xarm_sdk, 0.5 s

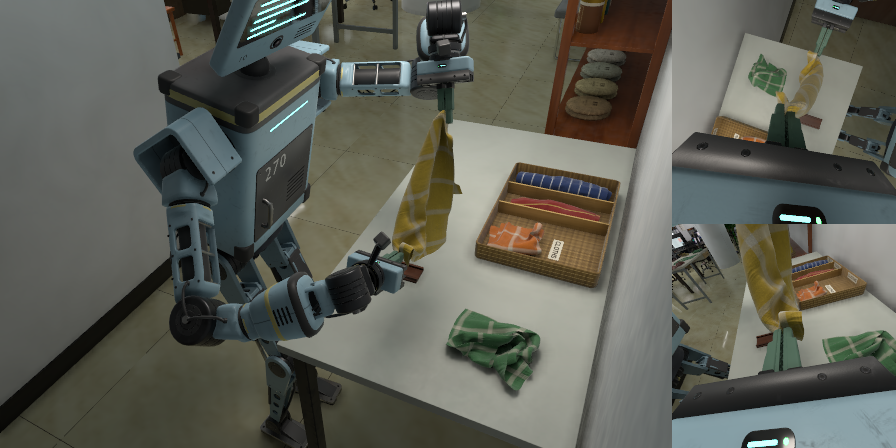R 462 -160 1058, 6 94 -35, 100 -6 0, 2. L 486 58 1286, 23 -45 -86, -97 -11 -20, 2. Base. Camera 809 -987 1825, -41 69 -60, 88 46 -7
right.set_servo_cartesian([461.6, -160.5, 1057.9, 179.5, -69.8, 86.7])
right.set_gripper_position(14)
left.set_servo_cartesian([485.7, 58.4, 1286.2, -167.2, -27.8, -89.4])
left.set_gripper_position(13)
base.move(0.0, 0.0, 0.0)

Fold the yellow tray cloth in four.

right.set_servo_cartesian([461.5, -143.6, 1040.2, 177.8, -70.6, 91.9])
right.set_gripper_position(106)
left.set_servo_cartesian([483.8, 54.0, 1300.2, -169.6, -21.6, -90.3])
left.set_gripper_position(0)
base.move(0.0, 0.3, 0.0)
